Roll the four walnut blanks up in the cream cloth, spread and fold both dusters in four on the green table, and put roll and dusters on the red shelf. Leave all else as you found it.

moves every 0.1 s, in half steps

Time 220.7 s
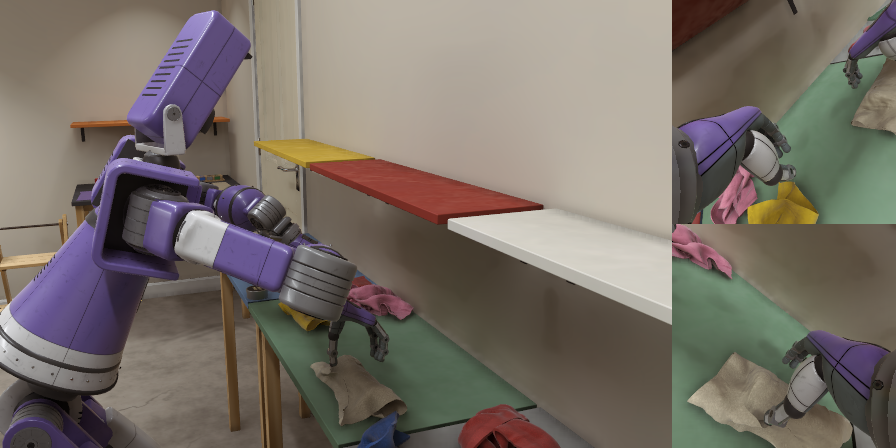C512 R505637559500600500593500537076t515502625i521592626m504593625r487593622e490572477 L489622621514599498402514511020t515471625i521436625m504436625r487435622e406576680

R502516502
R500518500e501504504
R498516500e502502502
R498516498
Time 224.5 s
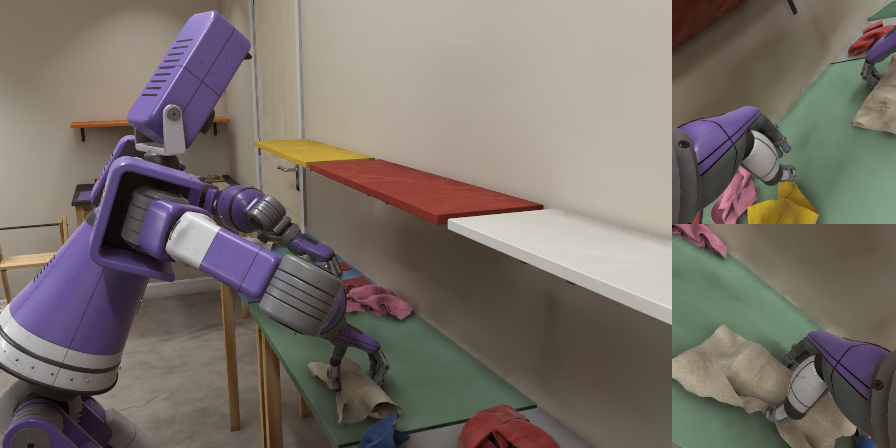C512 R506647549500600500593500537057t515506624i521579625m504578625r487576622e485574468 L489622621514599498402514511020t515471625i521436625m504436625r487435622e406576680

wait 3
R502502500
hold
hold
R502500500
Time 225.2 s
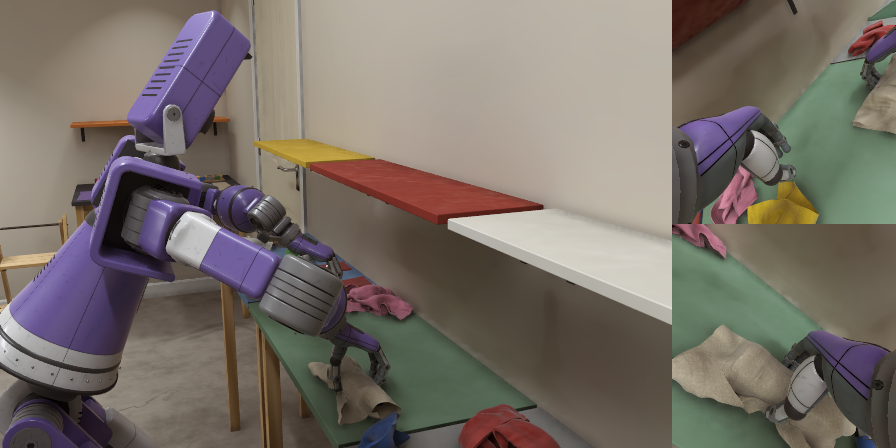C512 R506647549500600500593500537057t515506624i521579625m504578625r487576622e485574468 L489622621514599498402514511020t515471625i521436625m504436625r487435622e406576680

hold
R502502500
R502502500
hold
hold
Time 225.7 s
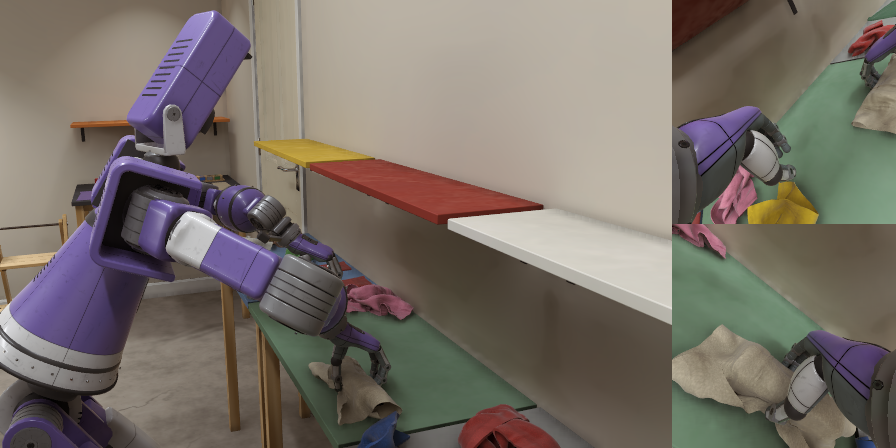C512 R507647549500600500593500537057t515506624i521579625m504578625r487576622e485574468 L489622621514599498402514511020t515471625i521436625m504436625r487435622e406576680

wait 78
R500498500
R500494500e504490501
R502488500
R502484502
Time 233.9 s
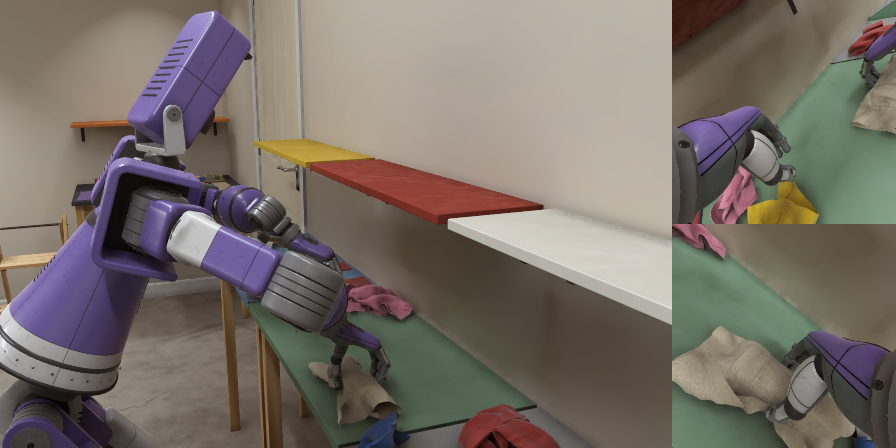C512 R507646549500600500593500537057t515506624i521579625m504578625r487576622e485572468 L489622621514599498402514511020t515471625i521436625m504436625r487435622e406576680

R502482500500500498500
R504482501501500496500
R506482501501500494500t500513499i500493499m500495499r500496500
R507482503503498493500t501510499i500492499m500495499r500495500
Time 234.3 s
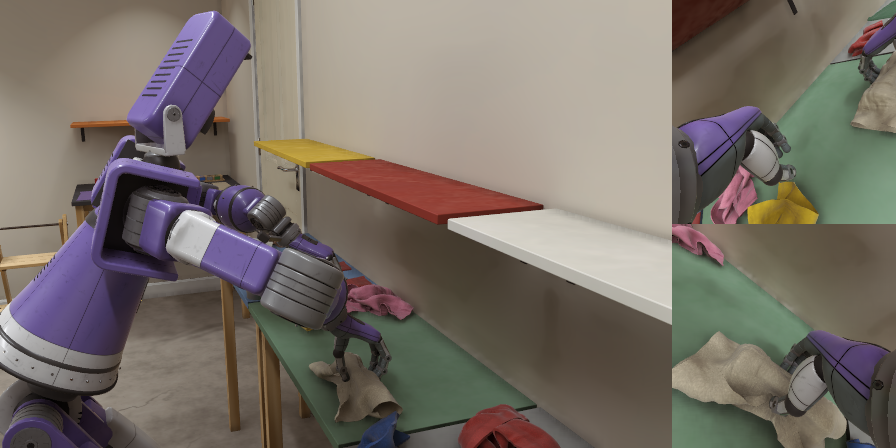C512 R507642550502600501593498537038t515520623i521573624m504574624r487573621e485571468 L489622621514599498402514511020t515471625i521436625m504436625r487435622e406576680

R508482501504498491500t501508499i500493500m500494500r500495500
R510482502504496489500t500507499i500494500m500495500r500495500
R510484502502496488500t500506499i500495500m500495500r500495500
R509488504502496490500t499495502i500504501m500502501r500502500
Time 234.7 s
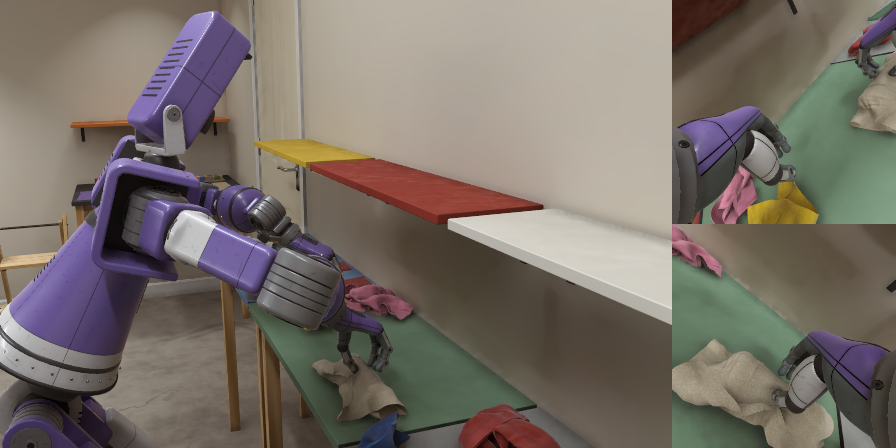C512 R510638550510599503591489539022t516529622i521565624m504567624r487566621e484571466 L489622621514599498402514511020t515471625i521436625m504436625r487435622e406576680

Rt499495502i500505501m500503501r500501500
Rm500503501r500504500
R500500498
hold
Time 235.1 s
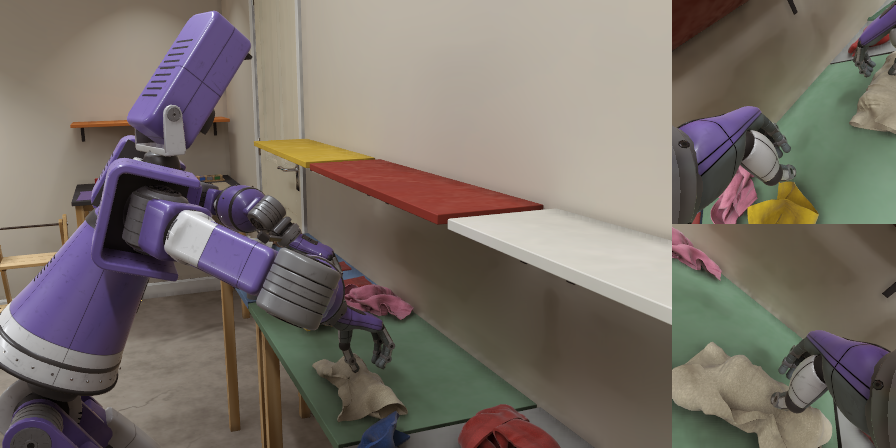C512 R510637551512599504591487540030t515524624i521569625m504570625r487569621e484571466 L489622621514599498402514511020t515471625i521436625m504436625r487435622e406576680

hold
R494498497500500498500
R489494494501500496500
R482494488503500494500
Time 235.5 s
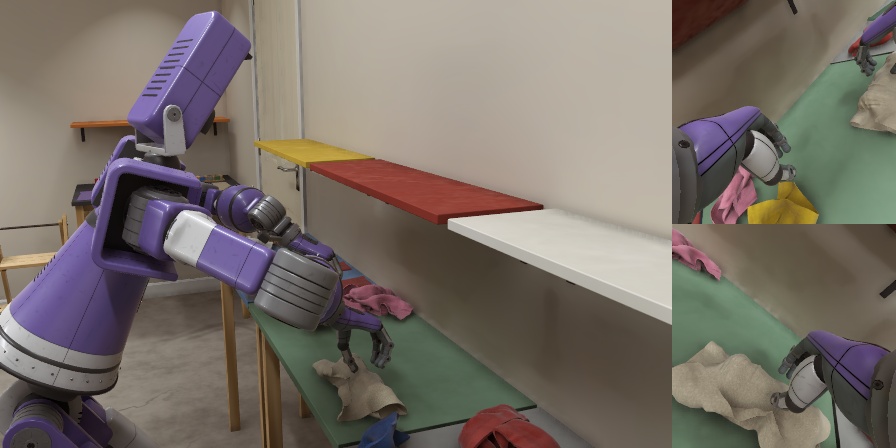C512 R510636550513599504591486540031t515524624i521569625m504570625r487570621e483571465 L489622621514599498402514511020t515471625i521436625m504436625r487435622e406576680

R478494486503502493500
R476498485503502493500
R474500487503502493500
R476504485501502492500
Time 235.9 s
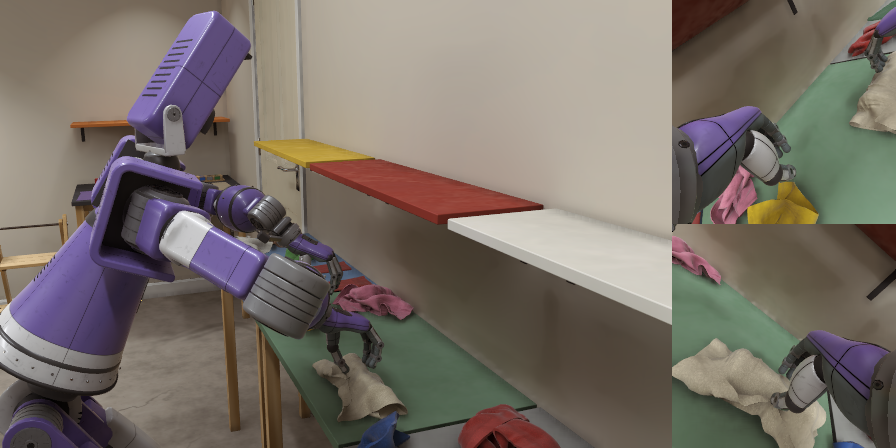C512 R505636547519598507590480538031t515524624i521569625m504570625r487570621e480572461 L489622621514599498402514511020t515471625i521436625m504436625r487435622e406576680

R478508486501502494500
R481510490503500494500
R485512493503500496500
R491514496501500496500
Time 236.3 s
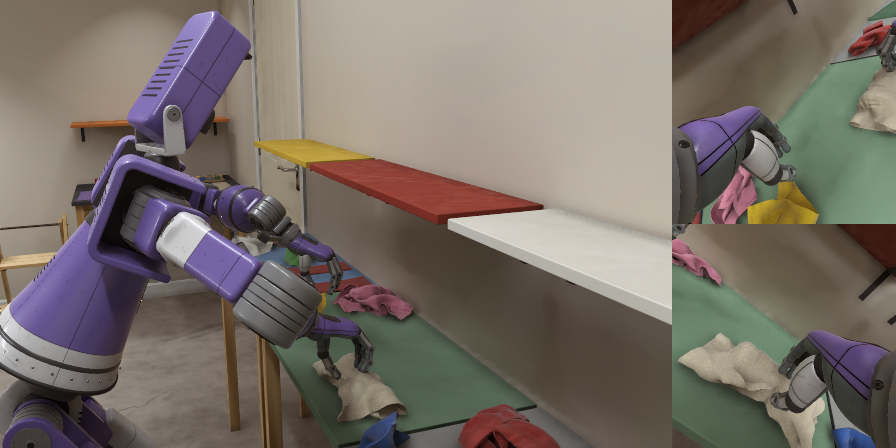C512 R501638545523597508589476537031t515524624i521569625m504570625r487570621e477574460 L489622621514599498402514511020t515471625i521436625m504436625r487435622e406576680

R494516497
R496514499
R498510500
R498506500500500500500
